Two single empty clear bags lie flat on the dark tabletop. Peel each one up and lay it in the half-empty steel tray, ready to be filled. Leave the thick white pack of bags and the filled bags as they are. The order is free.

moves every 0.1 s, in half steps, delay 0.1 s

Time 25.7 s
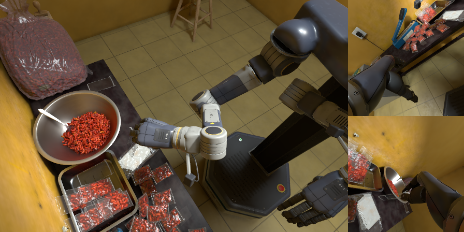C560 R485654313450579535415448495000t514538626i516553626m506543571r490540563l478540557e544673359 L597651272500600500584500554096t515512623i521394624m504394625r487393622l472396602e614638348

R468494484496502508500
R448494474496504510500
R432492464494504514500e482470482
R424490460492504516500e480464478
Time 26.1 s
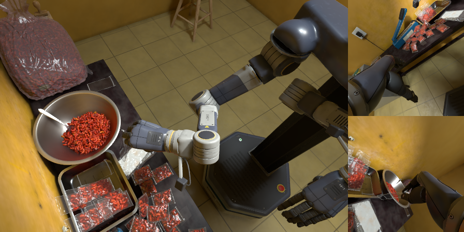C560 R474653307445576534419442499000t514538626i516553626m506543571r490540563l478540557e542669356 L597651272500600500584500554096t515512623i521394624m504394625r487393622l472396602e614638348

R420490460490504516500e482462472
R420492458490506518500e484460466
R424496458490506518500
R444520462494508518500
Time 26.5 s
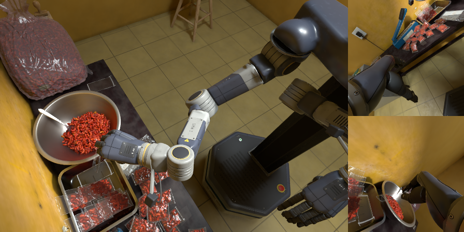C560 R458652299438572532425434506000t514538626i516553626m506543571r490540563l478540557e538659348 L597651272500600500584500554096t515512623i521394624m504394625r487393622l472396602e614638348

R466544470498512516500
R486558478502514514500
R502562484502514512500
R508560486502512512500
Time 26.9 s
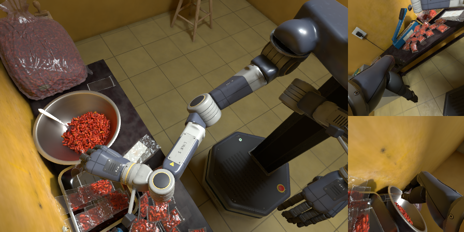C560 R450662294434565538434426513000t513539626i516553626m506543571r490540563l478540557e541656339 L597651272500600500584500554096t515512623i521394624m504394625r487393622l472396602e614638348

R508556490502512510500
R510546498502508504500
R514536504500504498500
R516530510498504492500
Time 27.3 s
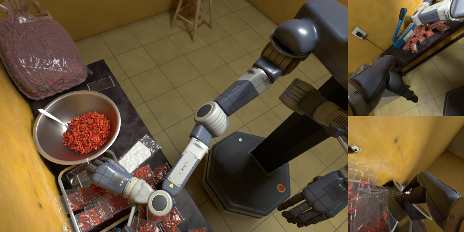C560 R452673292434561543439423517000t513539626i516553626m506543571r490540563l478540557e545655332 L597651272500600500584500554096t515512623i521394624m504394625r487393622l472396602e614638348

R520524512496506488500
R520522514496508486500
R518522512496508486500
R516522510498506488500
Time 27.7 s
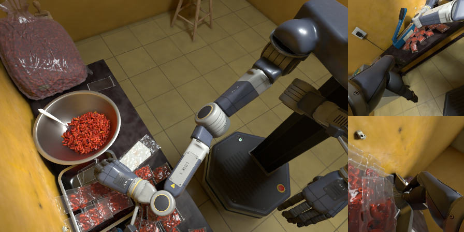C560 R456681295443569545432430523000t513538626i516553626m506543571r490540563l478540557e546657333 L597651272500600500584500554096t515512623i521394624m504394625r487393622l472396602e614638348

R514520508498506490500
R508510506498504494500
hold
hold
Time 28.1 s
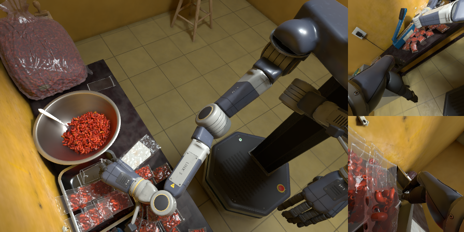C560 R458684296448572545430434525000t513538626i516553626m506543571r490540563l478540557e546657333 L597651272500600500584500554096t515512623i521394624m504394625r487393622l472396602e614638348

hold
hold
R502498502
hold
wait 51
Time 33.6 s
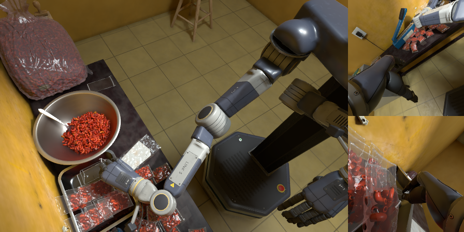C560 R458684296448572545430434525000t512539625i516553626m506543571r490540563l478540557e546657333 L597651272500600500584500554096t515512623i521394624m504394625r487393622l472396602e614638348

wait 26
Rt503503498i500498499
Rt503496499i499506500m500500502r500500502l500500502
Rt504491499i499512500m500500503l501499503
Rt502490500i498514500r500500502
Ri499509500m500500502r500500502
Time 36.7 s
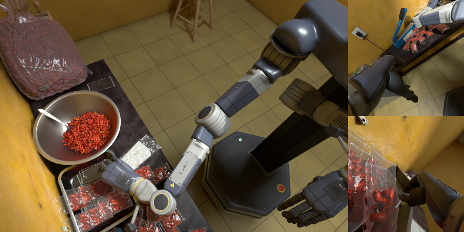C560 R458684296448572545430434525008t515530625i515564626m506544574r490540565l479539559e546657333 L597651272500600500584500554096t515512623i521394624m504394625r487393622l472396602e614638348

hold
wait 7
R502496502
R510486504
R520476506
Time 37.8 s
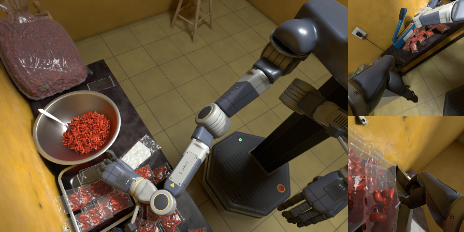C560 R458683297448572545430434525011t515528625i515565626m506544574r490540566l479539560e546658334 L597651272500600500584500554096t515512623i521394624m504394625r487393622l472396602e614638348

R528472506
R528468508
R528466508
R528466508
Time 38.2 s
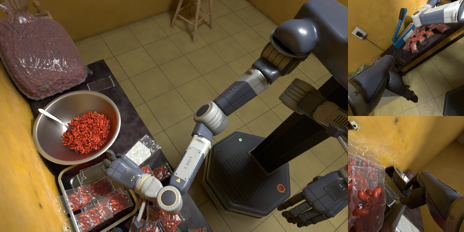C560 R464677298448572545430434525011t515528625i515565626m506544574r490540566l479539560e545662339 L597651272500600500584500554096t515512623i521394624m504394625r487393622l472396602e614638348

R526474506
R518480504
R510488504
hold
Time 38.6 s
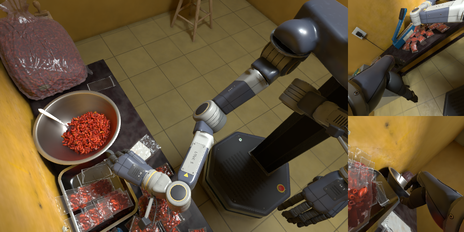C560 R468672299448572545430434525011t515528625i515565626m506544574r490540566l479539560e545664341 L597651272500600500584500554096t515512623i521394624m504394625r487393622l472396602e614638348

R502498500
hold
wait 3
R502498498
hold
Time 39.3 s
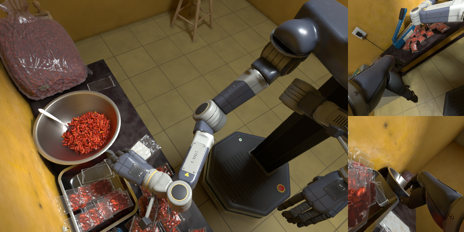C560 R468672299448572545430434525011t515528625i515565626m506544574r490540566l479539560e545664340 L597651272500600500584500554096t515512623i521394624m504394625r487393622l472396602e614638348

hold
hold
R520490510500498500500t500493500i500507500
R540480522498494498500t500485500i500515500
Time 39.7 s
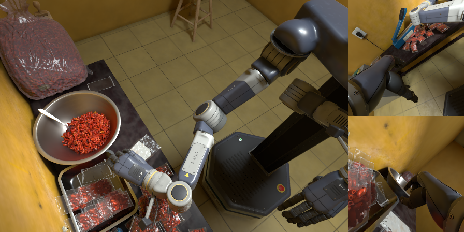C560 R471670300448573544429434524016t515525625i515569626m506544574r490540566l479539560e546665342 L597651272500600500584500554096t515512623i521394624m504394625r487393622l472396602e614638348

R558470538498492496500t500477500i500523500e502536550
R570462550498490496500e504538558
R568464564498488496500e514544562
R556468576498486496500e530554560
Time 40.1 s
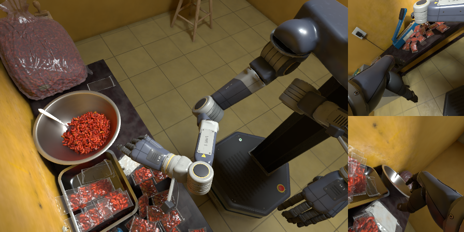C560 R485663312446575538425437519046t515505625i515589626m506544574r490540566l479539560e547674354 L597651272500600500584500554096t515512623i521394624m504394625r487393622l472396602e614638348

R528478586496482494500e538554564
R502488590496478492500e536546574
R480498592494476492500e538538578
R466504594494474492500e542532574
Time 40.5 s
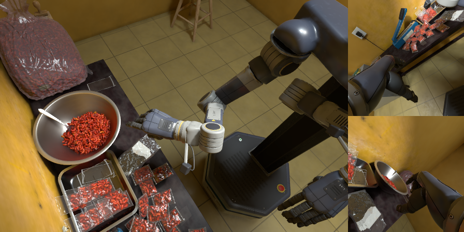C560 R483662331445580524419442508047t515504625i515589626m506543574r490540566l479539560e556685370 L597651272500600500584500554096t515512623i521394624m504394625r487393622l472396602e614638348

R458508596494476492500e542526566
R456508594494478494500e538520556
R456508592496478494500e530512550
R456508594496478494500
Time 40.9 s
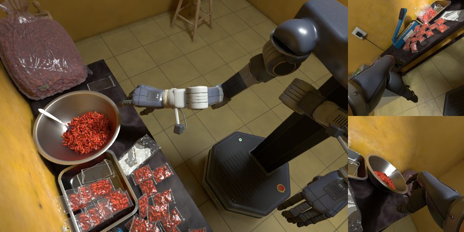C560 R473664352447584512415447495047t515504625i515589626m506543574r490540566l479539560e564689383 L597651272500600500584500554096t515512623i521394624m504394625r487393622l472396602e614638348

R454508594494476492500
R454510592494476492500
R456510592494478494500
R456508592494478494500
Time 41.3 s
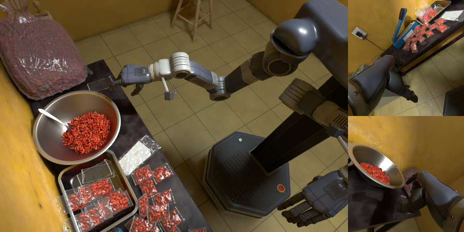C560 R463667373451587499414452482047t515504625i515589626m506543574r490540566l479539560e565688393 L597651272500600500584500554096t515512623i521394624m504394625r487393622l472396602e614638348

R454508592494476494500
R456508592494476494500
R458506586494478494500e472460554
R464506574496480494500e472458548
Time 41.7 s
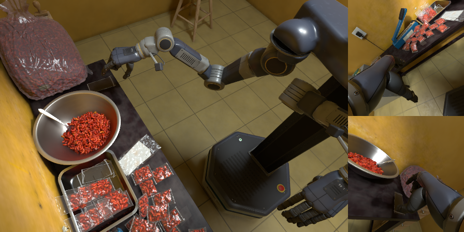C560 R454669391456589488416455471047t515504625i515589626m506543574r490540566l479539560e560680405 L597651272500600500584500554096t515512623i521394624m504394625r487393622l472396602e614638348

R476502554496486496500
R486500532498492498500
R492500518500496500500 L504500498
R494500514500496500500
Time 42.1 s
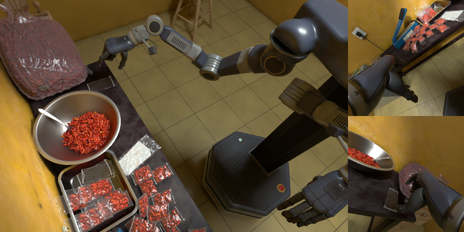C560 R449670399459590483417456465047t515504625i515589626m506543574r490540566l479539560e556675409 L597651272500600500584500554096t515512623i521394624m504394625r487393622l472396602e613638348

hold
hold
hold
hold
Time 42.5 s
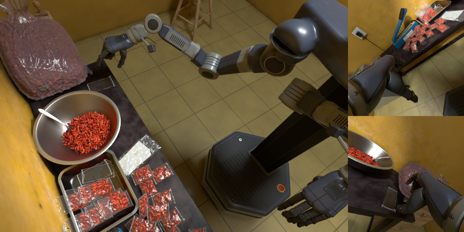C560 R449670400459590483418456464047t515504625i515589626m506543574r490540566l479539560e555674410 L597651272500600500584500554096t515512623i521394624m504394625r487393622l472396602e613638348

hold
R502516500
R500536500
R500556498
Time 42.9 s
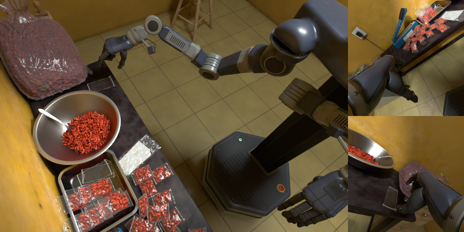C560 R448675400459590483418456464047t515504625i515589626m506543574r490540566l479539560e556676409 L597651272500600500584500554096t515512623i521394624m504394625r487393622l472396602e613638348

R498570496
R498576498
R500574498
R502560498
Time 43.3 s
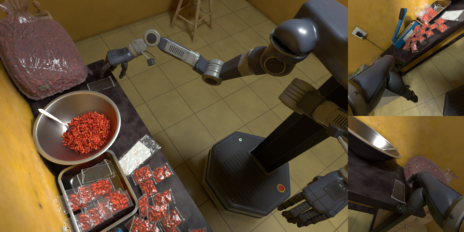C560 R448690400459590483418456464047t515504625i515589626m506543574r490540566l479539560e560681405 L597651272500600500584500554096t515512623i521394624m504394625r487393622l472396602e613638348

R502544498
R502532500
R502526500
R502514500
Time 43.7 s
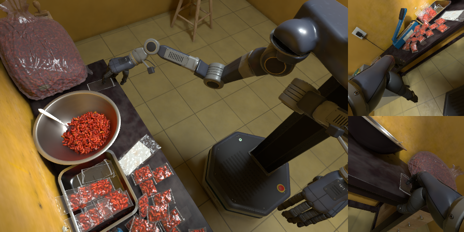C560 R448699400459590483418456465048t515504625i515590626m506543574r490540566l479539560e561682403 L597651272500600500584500554096t515512623i521394624m504394625r487393622l472396602e613638348

Ri500499500
hold
Ri500497500
hold
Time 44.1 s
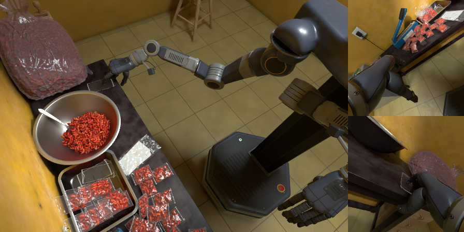C560 R448699400459589483418455464048t515504625i515591625m506543574r490540566l479539560e562683403 L597651272500600500584500554096t515512623i521394624m504394625r487393622l472396602e613638348

hold
Ri500497500
hold
Ri500496501
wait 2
R518504510498500500500i500496500
R532506520498500502500i500495500e528514506
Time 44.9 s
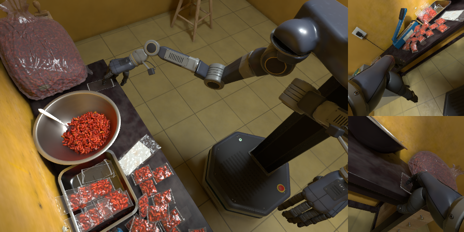C560 R449699401458589482418455465048t515504625i515591625m506543574r490540566l479539560e563683403 L597651272500600500584500554096t515512623i521394624m504394625r487393622l472396602e613638348

R538506524496500508500e536518502
R540508524496500512500
R536510520494500512500i501494501
R528508516494500510500
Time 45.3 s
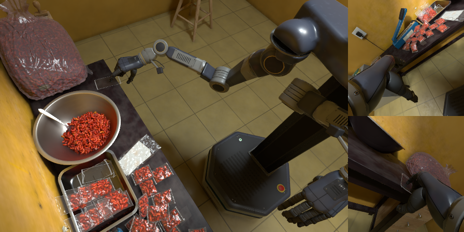C560 R457700406450584479423445467048t515504625i515591625m506543574r490540566l479539560e571688401 L597651272500600500584500554096t515512623i521394624m504394625r487393622l472396602e613638348

R516498508496500506500
R506486502
R504480500i500495500
R502480500i500501500
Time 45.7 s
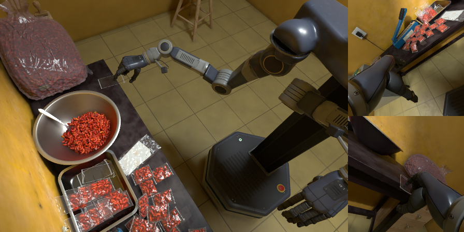C560 R458699407448583478424444468045t515504625i515585626m506543574r490540566l479539560e572688401 L597651272500600500584500554096t515512623i521394624m504394625r487393622l472396602e613638348

R502486500i500504500
hold
hold
hold
R502498500500500504500t500502500i500499500
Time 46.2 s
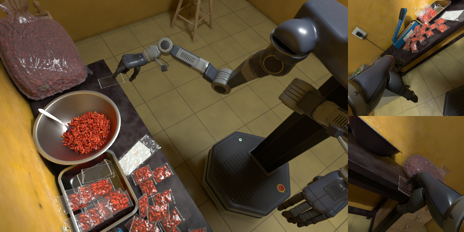C560 R458697407448583478424444468047t515504625i515589626m506543574r490540566l479539560e572688401 L597651272500600500584500554096t515512623i521394624m504394625r487393622l472396602e613638348

R502498500498502510500t500510500i500491500
R502498498494504516500t500510500
R502496496492506524500t500510499i500491499
R500498496492506530500t500509499i500490499
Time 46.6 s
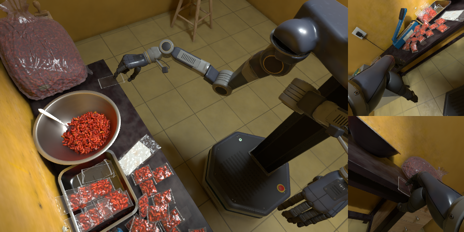C560 R457697406441577477429436471034t515512625i515581626m506543574r490540566l479539560e575690398 L597651272500600500584500554096t515512623i521394624m504394625r487393622l472396602e613638348

R500498496490506534500t500509500i500488500
R500498496488508534500t500509500i500493500
R500500498488510534500t500507500i499495500
R498500498490508534500t500503500i499497500
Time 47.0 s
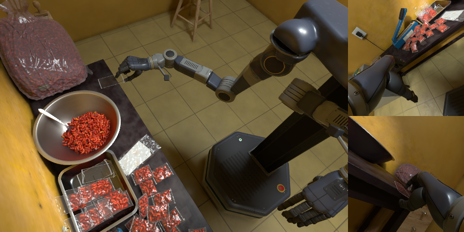C560 R456696406420555475448416482017t515524624i515570626m506543574r490540566l479539560e577693391 L597651272500600500584500554096t515512623i521394624m504394625r487393622l472396602e613638348

R498498496490508534500t500498500i500499500
R498498496490508534500t501503500i501494499m500500499r500500499l500500499
R500500496490508532500t500502500i500499500m500501500r500501500l500501500
R500498498492506526500t500504499i500495499m500500499r500500499
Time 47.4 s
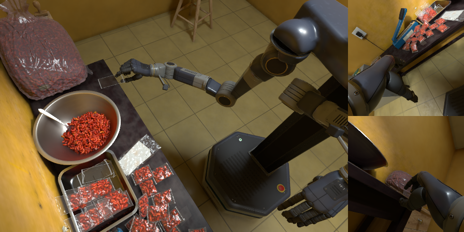C560 R455695405408531477470405492013t515526624i516566625m506543574r490540565l479539559e575693387 L597651272500600500584500554096t515512623i521394624m504394625r487393622l472396602e613638348

R500498498494504518500t500501500i500502500m500500501r500500501
R500496498496502512500i500501500
R500496500498502508500t500499501
Rl500499500
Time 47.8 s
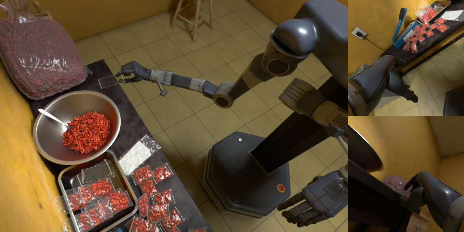C560 R454695405405521479480402496013t515527624i516567625m506543574r490540566l479540560e573693386 L597651272500600500584500554096t515512623i521394624m504394625r487393622l472396602e613638348

hold
hold
Rt500505500i500496500
Rt500506500
Rt500506500i500495500
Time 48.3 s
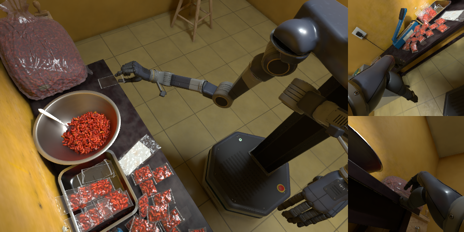C560 R454695405404521479480402496009t515530625i516564625m506543574r490540566l479539560e573693386 L597651272500600500584500554096t515512623i521394624m504394625r487393622l472396602e613638348

Rt500506500i500495500
Rt500505500i500495500
Rt500506500i500495500
Rt500506500i501495500
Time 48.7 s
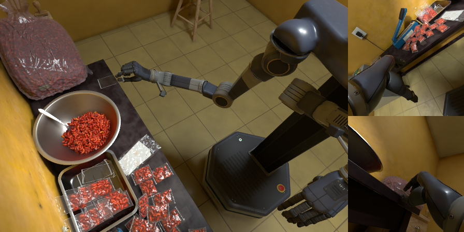C560 R454695405404521479480402496000t515536625i516559626m506543574r490540566l479539560e573693386 L597651272500600500584500554096t515512623i521394624m504394625r487393622l472396602e613638348

Rt500506500i501495500
Rt500506500i501495500
Rt499507500i500495500
Ri501493499
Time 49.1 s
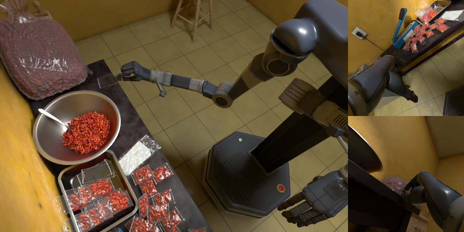C560 R454695405404521479480402496000t515541626i516556627m506543574r490540566l479539560e573693386 L597651272500600500584500554096t515512623i521394624m504394625r487393622l472396602e613638348

Ri501492498
Rt501510498m500500499r500500499
Rm500500498r500500498l500501498
Rm500500497r500500497
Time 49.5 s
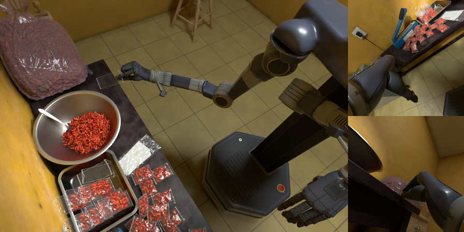C560 R454695405404521479480402496000t514540626i516555627m506544573r490540565l478539559e573693386 L597651272500600500584500554096t515512623i521394624m504394625r487393622l472396602e613638348

Rl501501498
Rm500500498
Rr500501499
Rl500500499
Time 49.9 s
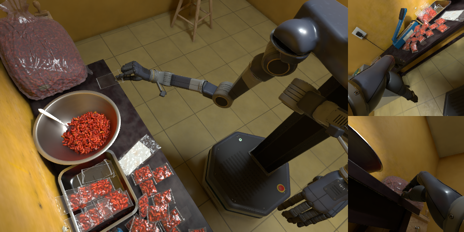C560 R454695405404521479480402496000t514540626i516555627m506544571r490540563l479540557e573693386 L597651272500600500584500554096t515512623i521394624m504394625r487393622l472396602e613638348

hold
hold
hold
hold
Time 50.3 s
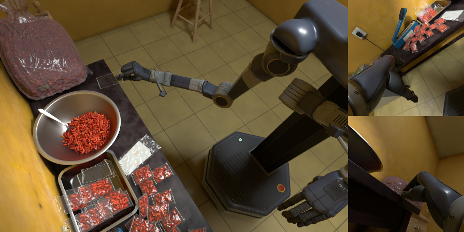C560 R454695405404521479480402496000t514540626i516555627m506544571r490541563l479540557e573693386 L597651272500600500584500554096t515512623i521394624m504394625r487393622l472396602e613638348

Rm500500499
hold
hold
hold
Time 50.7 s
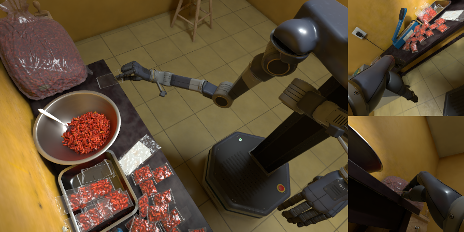C560 R454695405404521479480402496000t515540626i516555627m506544570r490541563l479540557e573693386 L597651272500600500584500554096t515512623i521394624m504394625r487393622l472396602e613638348

hold
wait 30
R502478498
R500458496502500496500
R500448490508502488500
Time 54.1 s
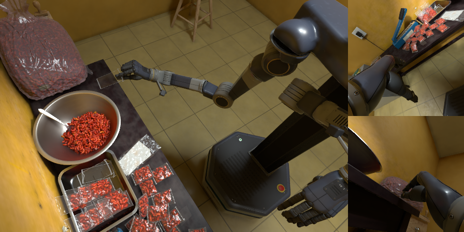C560 R454691405405522479479402495000t514540626i516555627m506544570r490541563l479540557e574693386 L597651272500600500584500554096t515512623i521394624m504394625r487393622l472396602e613638348

R502446488512504480500e530508504
R506442484514504474500
R508438480516504472500
R516444468514506474500
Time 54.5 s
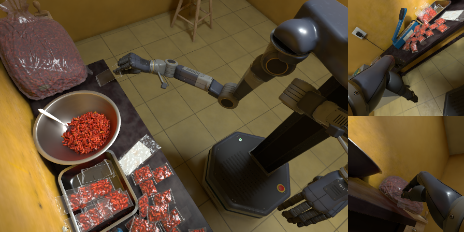C560 R455679401410542485460409486000t515540626i516555627m506544570r490541563l479540557e580695387 L597651272500600500584500554096t515512623i521394624m504394625r487393622l472396602e614638348

R526452456512504478500
R534462442510504482500
R546474426508504484500
R556484414508502486500
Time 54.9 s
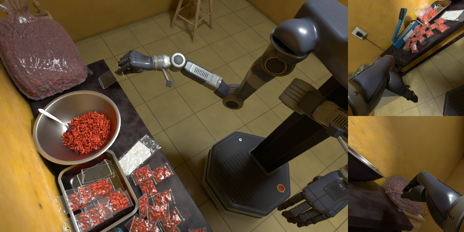C560 R462672389417555492447418480000t514540626i516555627m506544570r490541563l479540557e586696384 L597651272500600500584500554096t515512623i521394624m504394625r487393622l472396602e614638348

R558488412508500488500
R558488412506502488500
R558488412506502488500
R558488412506502488500
